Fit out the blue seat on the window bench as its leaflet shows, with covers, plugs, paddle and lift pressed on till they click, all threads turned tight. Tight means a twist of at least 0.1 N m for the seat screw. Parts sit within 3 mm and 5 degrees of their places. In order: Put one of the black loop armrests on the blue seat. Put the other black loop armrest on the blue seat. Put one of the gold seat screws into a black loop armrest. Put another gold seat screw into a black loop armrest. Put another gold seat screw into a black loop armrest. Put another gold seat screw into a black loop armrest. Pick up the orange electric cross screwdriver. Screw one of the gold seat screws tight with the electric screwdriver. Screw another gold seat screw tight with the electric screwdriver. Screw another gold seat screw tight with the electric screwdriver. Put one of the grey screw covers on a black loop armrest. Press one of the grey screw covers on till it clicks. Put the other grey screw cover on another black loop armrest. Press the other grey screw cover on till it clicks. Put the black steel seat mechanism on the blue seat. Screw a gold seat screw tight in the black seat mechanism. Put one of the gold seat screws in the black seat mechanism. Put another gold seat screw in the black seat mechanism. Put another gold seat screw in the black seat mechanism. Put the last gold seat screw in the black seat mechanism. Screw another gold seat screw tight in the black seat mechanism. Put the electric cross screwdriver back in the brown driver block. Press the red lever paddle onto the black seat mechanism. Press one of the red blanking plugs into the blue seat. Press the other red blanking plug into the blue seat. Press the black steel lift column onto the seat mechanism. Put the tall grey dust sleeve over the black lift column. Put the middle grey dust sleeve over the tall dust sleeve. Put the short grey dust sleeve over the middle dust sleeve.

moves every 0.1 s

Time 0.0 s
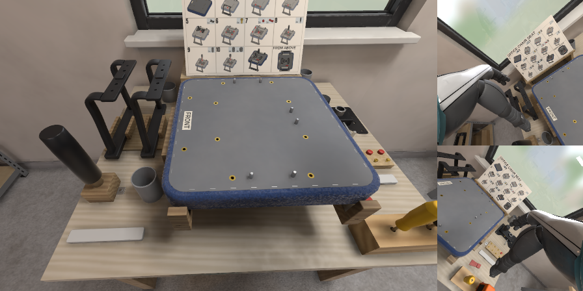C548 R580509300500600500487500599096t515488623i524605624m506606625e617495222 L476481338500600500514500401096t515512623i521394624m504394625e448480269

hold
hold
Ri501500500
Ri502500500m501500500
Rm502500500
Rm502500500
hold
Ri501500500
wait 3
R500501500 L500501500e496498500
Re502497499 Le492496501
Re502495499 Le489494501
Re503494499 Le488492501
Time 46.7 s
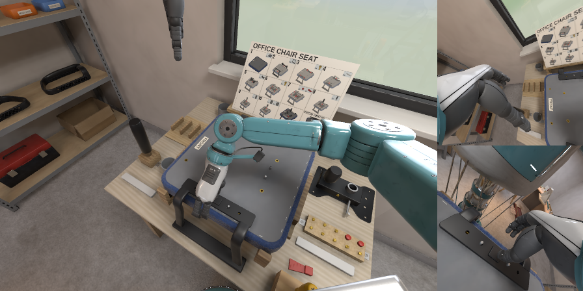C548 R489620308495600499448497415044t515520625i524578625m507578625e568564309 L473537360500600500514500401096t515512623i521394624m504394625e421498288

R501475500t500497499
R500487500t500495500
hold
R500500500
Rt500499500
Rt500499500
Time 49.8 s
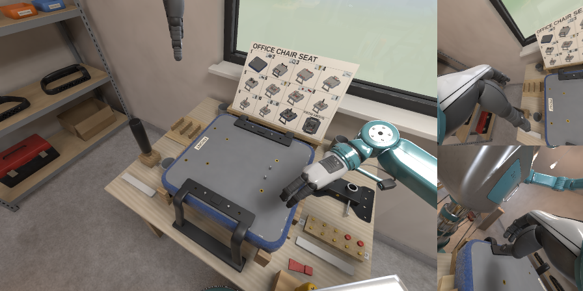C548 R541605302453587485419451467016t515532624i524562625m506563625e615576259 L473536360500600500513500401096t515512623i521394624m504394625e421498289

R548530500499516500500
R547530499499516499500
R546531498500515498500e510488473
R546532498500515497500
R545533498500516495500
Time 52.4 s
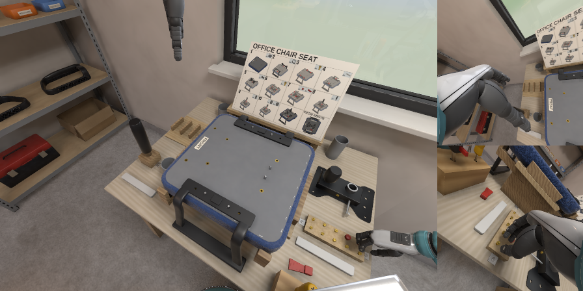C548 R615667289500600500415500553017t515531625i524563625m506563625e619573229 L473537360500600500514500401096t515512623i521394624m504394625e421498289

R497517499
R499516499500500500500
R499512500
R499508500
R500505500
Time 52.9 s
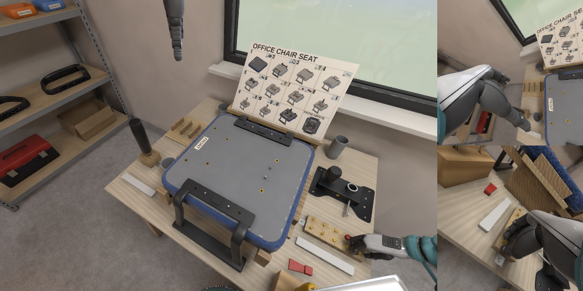C548 R614674289500600500415500553017t515531625i524563625m506563625e615579231 L473537360500600500514500401096t515512623i521394624m504394625e421498289

hold
R500501500
hold
hold
Rt500504500i500498500m500498500
Rt500506500i500496500m500495500
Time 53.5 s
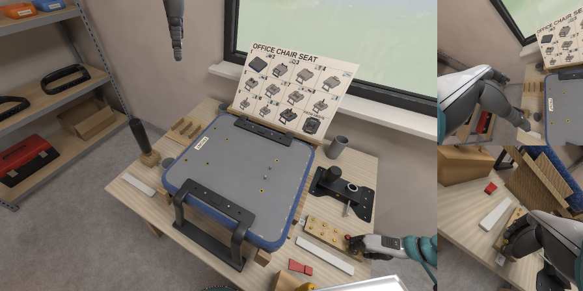C548 R614675289500600500415500553014t515533625i524562625m506562625e615580231 L473537360500600500514500401096t515512623i521394624m504394625e421498289

R500501500t500506500
Rt500501500i500496500m500495500
R500501500i500496500m500495500
Ri500496500m500495500
Ri500495500m500495500
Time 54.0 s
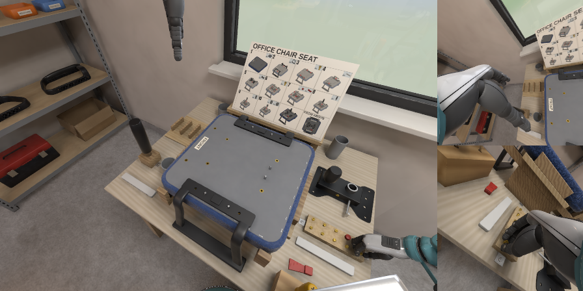C548 R614675289500600500415500553006t515534625i524556625m506554625e615580231 L473537360500600500514500401096t515512623i521394624m504394625e421498289

Ri499495500m500495500
Rt500502499i499498500m500499500
Rt501506498i499499499m500500499
hold
Rt500505499m500499499
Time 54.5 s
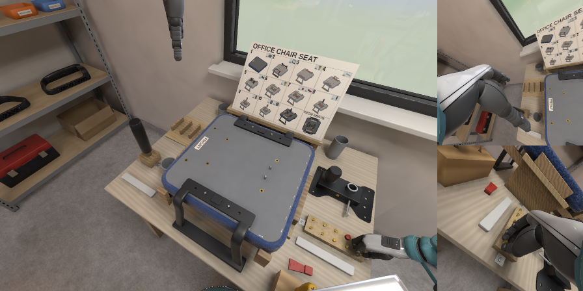C548 R614675289500600500415500553003t515536624i524555626m507554625e615580231 L473537360500600500514500401096t515512623i521394624m504394625e421498289

Rt500503499
hold
hold
hold
hold
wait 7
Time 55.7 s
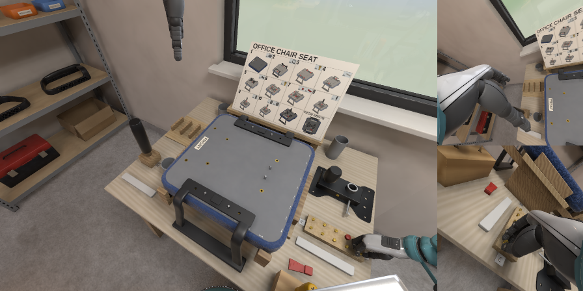C548 R614675289500600500415500553003t515536624i524555625m507554625e615580231 L473537360500600500514500401096t515512623i521394624m504394625e421498289

R500500500
R500499500
R500498500
R500496500
R500491500
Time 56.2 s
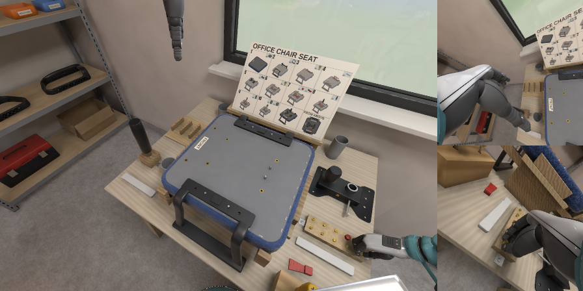C548 R614674289500600500415500553003t515536624i524555625m507553625e615579231 L473537360500600500514500401096t515512623i521394624m504394625e421498289

R500484501
R500476508
R499470517500499500500e513478505
R497470531500498500500e512482518
R495473542500497500500e508489528
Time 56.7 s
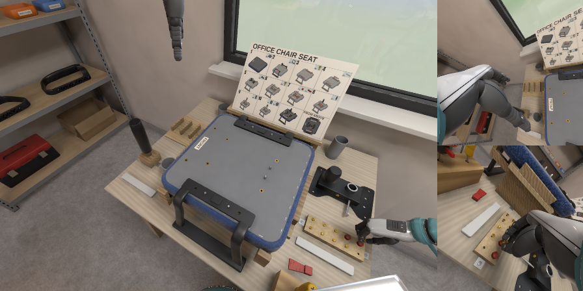C548 R613660298501600500414500551003t515536624i524555625m507553625e621570233 L473537360500600500514500401096t515512623i521394624m504394625e421498289

R493474547
R491473547500498500500
R488471545500498501500
R486470543500498501500
R483469541501498500500
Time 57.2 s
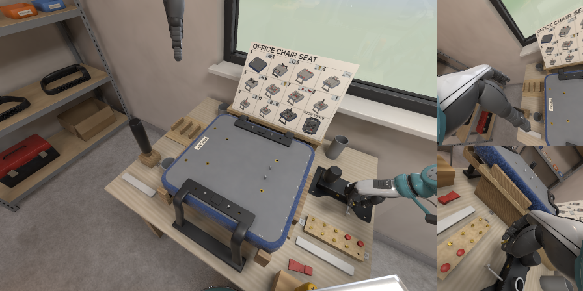C548 R607646322500600500412500548003t515536624i524555625m507553625e622568248 L473537360500600500514500401096t515512623i521394624m504394625e421498289

R480468539501498500500
R476467536
R472467532500499500500
R468467528500499500500
R465467524500499500500
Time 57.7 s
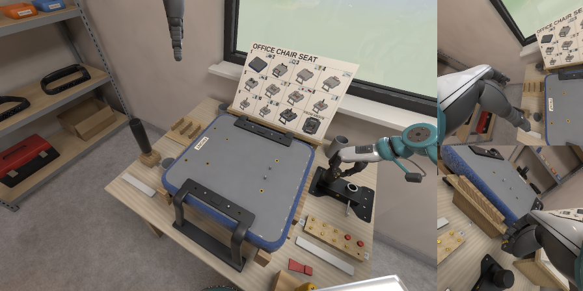C548 R593628339501600500411500546003t515536624i524555625m507553625e619568261 L473537360500600500514500401096t515512623i521394624m504394625e421498289

R461468519
R458469514501499501500
R455471508
R454473504
R452476500
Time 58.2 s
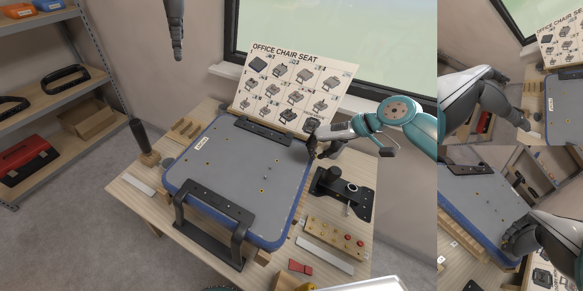C548 R570613345500600501411500545003t515536624i524555625m507553625e616568269 L473537360500600500514500401096t515512623i521394624m504394625e421498289

R450479497
R449481494
R449483492
R449487489500501500500
R448490487
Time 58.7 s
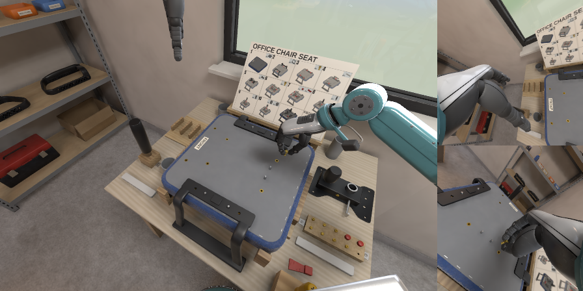C548 R543604341501600501411500546003t515536624i524555625m507553625e609572277 L473537360500600500514500401096t515512623i521394624m504394625e421498289

R448493486499501501500
R448495486499501501500
R448498485
R448501484500501500500
R448504484500502500500
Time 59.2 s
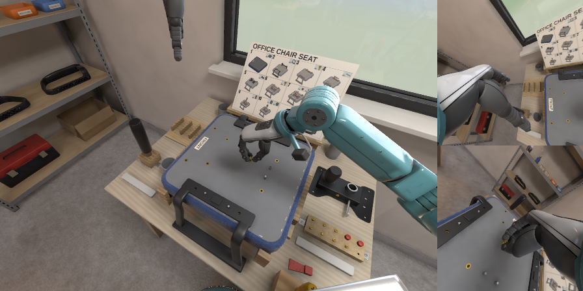C548 R515603333501600500412501547003t515536624i524555625m507553625e595579287 L473537360500600500514500401096t515512623i521394624m504394625e421498289

R448506485500502501500
R449510486500502501500
R450513486501502500500
R450516487501503500500
R452518488500503500500
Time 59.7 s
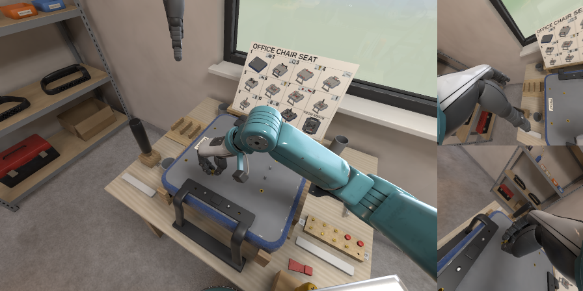C548 R489609327501600500414500551003t515536624i524555625m507553625e574587292 L473537360500600500514500401096t515512623i521394624m504394625e421498289

R460522491500502501500
R470525493500501501500
R484522496500501500500
R495515499
R500508500
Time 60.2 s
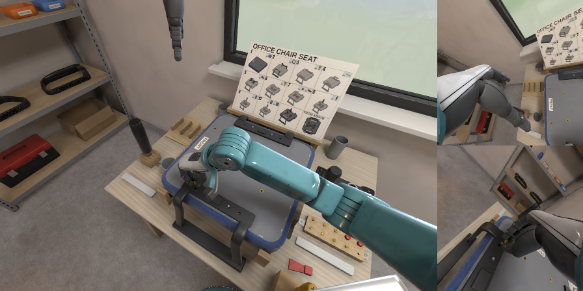C548 R478619324501600500415501553003t515536624i524555625m507553625e564592290 L473537360500600500514500401096t515512623i521394624m504394625e421498289

R501503500
hold
hold
R501503500
R501506499
hold
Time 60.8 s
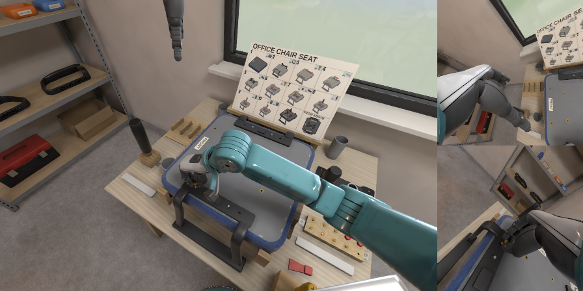C548 R478621324500600500415500553003t515536624i524555625m507553625e564593289 L473537360500600500514500401096t515512623i521394624m504394625e421498289

hold
hold
R500502500
R500503500
R500504500
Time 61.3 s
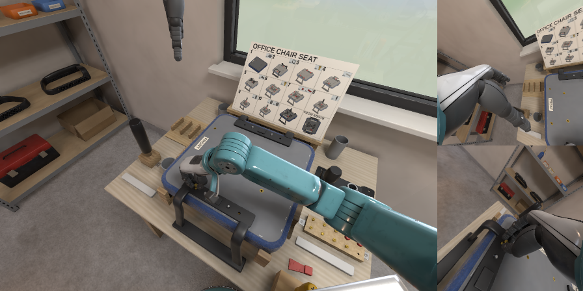C548 R478622324500600500415500553003t515536624i524555625m507553625e564593289 L473537360500600500514500401096t515512623i521394624m504394625e421498289

R499504500
hold
R500501499
hold
hold
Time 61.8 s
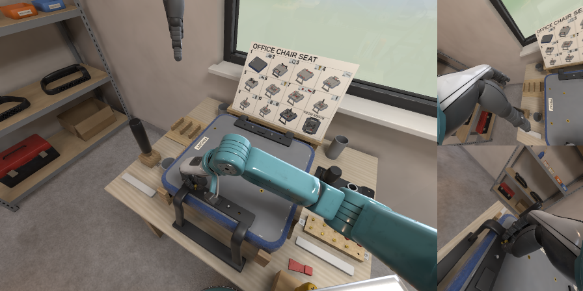C548 R478623324500600500415500553003t515536624i524555625m507553625e564594288 L473537360500600500514500401096t515512623i521394624m504394625e421498289

hold
R500502500
R500504500
R500504500
hold
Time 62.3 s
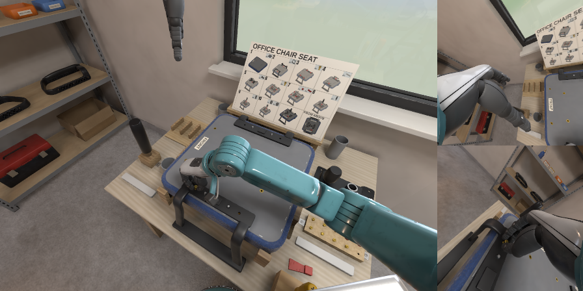C548 R478624324500600500415500553003t515536624i524555625m507553625e564594288 L473537360500600500514500401096t515512623i521394624m504394625e421498289

hold
hold
Rt500501500i500499500
Rt499500500i500499500m500499500
Rt500499500i500501500m500501500
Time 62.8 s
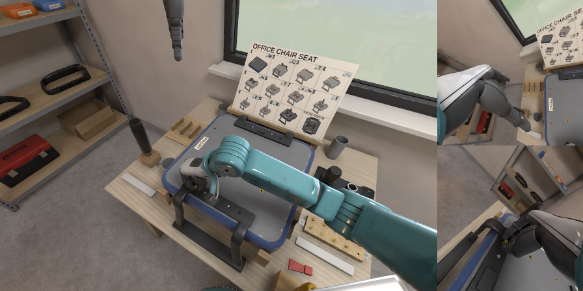C548 R478624324500600500415500553004t515535624i524556626m507553625e565594288 L473537360500600500514500401096t515512623i521394624m504394625e421498289

Rt500498500i500502500m500502500
Rt500498500i500503500m500503500
Rt500497500i500503500m500504500
Rt500492500i500509500m500511500
Ri500509500m500511500
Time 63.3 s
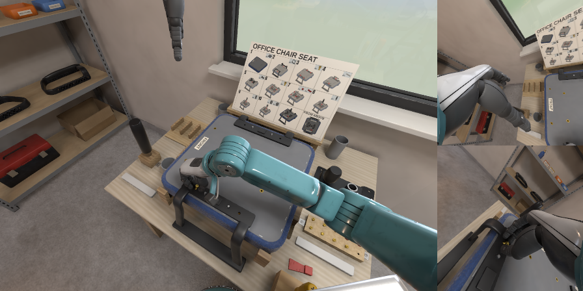C548 R478624324500600500415500553018t515529624i524563626m507562625e565594288 L473537360500600500514500401096t515512623i521394624m504394625e421498289

Rt500496500
hold
hold
hold
R500498500
R500495500
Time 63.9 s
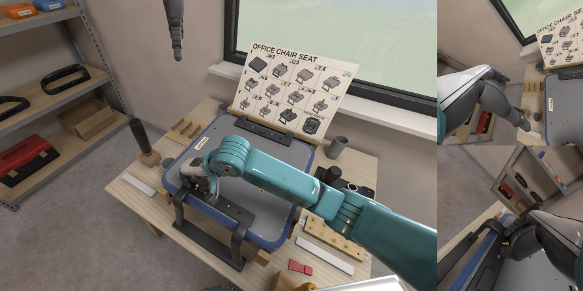C548 R478623324500600500415500553026t515527624i524567626m507567625e565594288 L473537360500600500514500401096t515512623i521394624m504394625e421498289

R500488500
R500481500
R503471499
R510461497
R518455495500499500500
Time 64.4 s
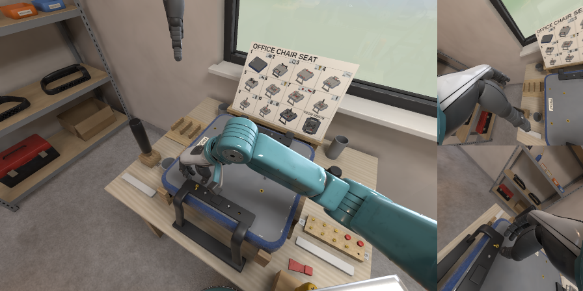C548 R481609323500600500415500553026t515527624i524567626m507567625e565590292 L473537360500600500514500401096t515512623i521394624m504394625e421498289

R523454494
R528455494500498501500
R532457495
R538462496500499500500
R543468496
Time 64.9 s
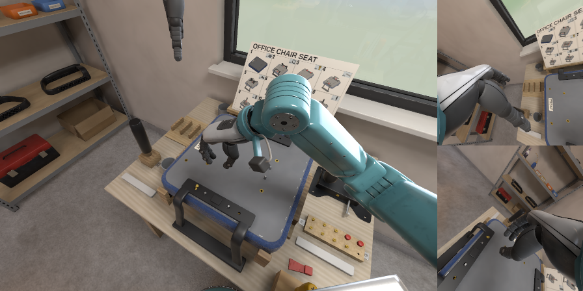C548 R497587320499600502414498551026t515527624i524567626m507567625e575582296 L473537360500600500514500401096t515512623i521394624m504394625e421498289

R548478496500499500500
R552490495
R553501494
R553511494499499500500
R551518493
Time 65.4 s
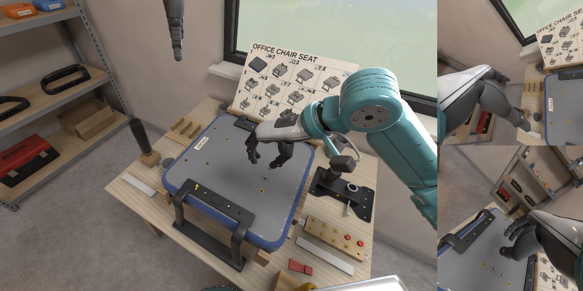C548 R524586317498600501413497550026t515527624i524567626m507567625e599578284 L473537360500600500513500401096t515512623i521394624m504394625e421498289

R548524492
R546527492
R545530492
R542531492
R539531492e519485454
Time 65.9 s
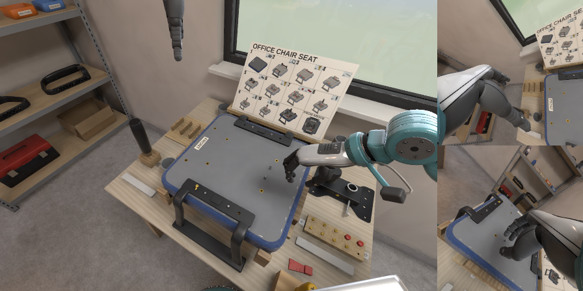C548 R547600313498600501413497550026t515527624i524567626m507567625e620568256 L473537360500600500513500401096t515512623i521394624m504394625e421498289

R537531491e508499457
R538534490
R539536489
R539537489
R539538489500501499500
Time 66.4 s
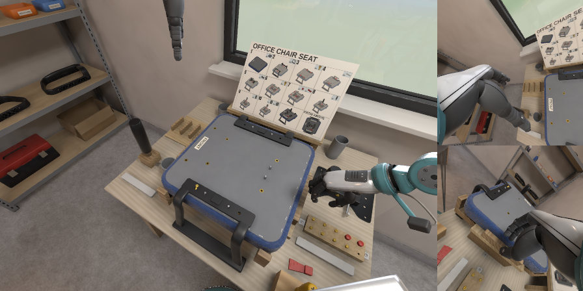C548 R568618307497600501413497550026t515527624i524567626m507567625e620571234 L473536360500600500514500401096t515512623i521394624m504394625e421498289

R538538489
R537538489
R536538488
R536538488499501498500
R536538488
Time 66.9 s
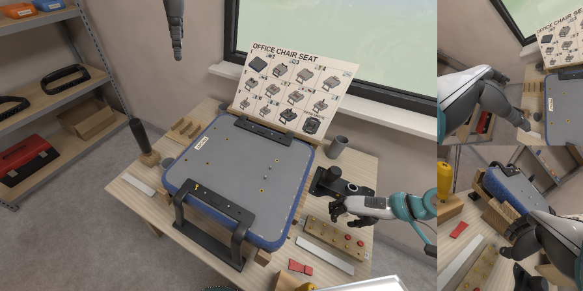C548 R587638301499600501414498551026t515527624i524567626m507567625e616575223 L473536360500600500514500401096t515512623i521394624m504394625e421498289

R536539488499501499500
R536539488500501499500
R534539489500501499500
R529539490500501499500
R522536492500501499500
